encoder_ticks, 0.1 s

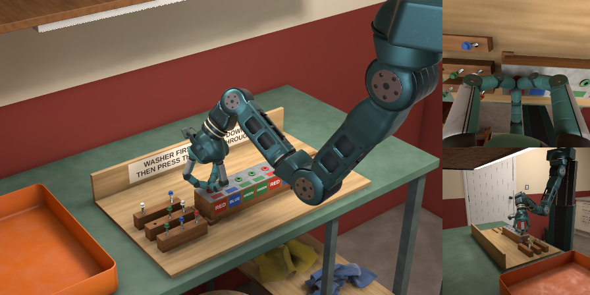R joints 15 24 100 31 -96 138, 528 -65 86, 0 0 -100, -79 -61 0, 5, tips 0 -11 135, 9 5 136, -9 5 135. Torso joints 712. Base. Camera -156 1149 987, 41 -77 -49, -88 -47 -1
2224,2320,3189,2402,952,3623,5,0,-11,135,9,5,136,-9,5,135,712,0,0,2048

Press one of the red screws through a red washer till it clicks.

2183,2346,3187,2386,946,3660,11,0,-13,136,12,7,136,-12,7,135,712,0,0,2048
